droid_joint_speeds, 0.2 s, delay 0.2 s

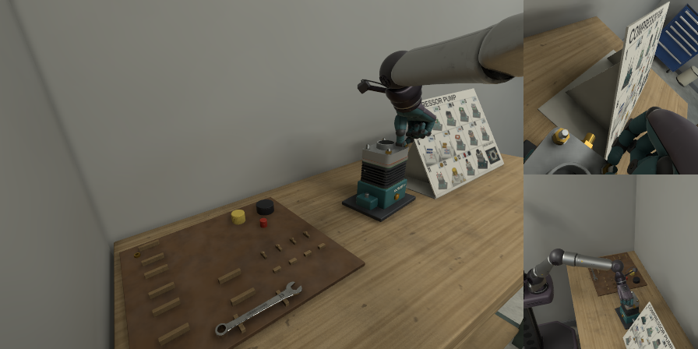R joints 45 46 26 53 -52 67 67, 587 -432 173, 0 0 -100, 13 -99 0, 2, tips 17 34 107, 19 58 109, 7 46 63, -11 43 56, -22 42 51. Torso joints 595. Base. Camera 178 225 417, 82 -41 -40, -48 -87 -9

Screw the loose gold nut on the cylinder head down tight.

[0.00, 0.01, 0.00, -0.01, 0.00, 0.01, 0.00, 0.92, 0.005, -0.026, 0.005, -0.002, 0.025, 0.001, 0.000, 0.000, 0.000, 0.000, 0.000, 0.000, 0.000, 0.000, 0.000, -0.001, 0.000, 0.000, 0.00]
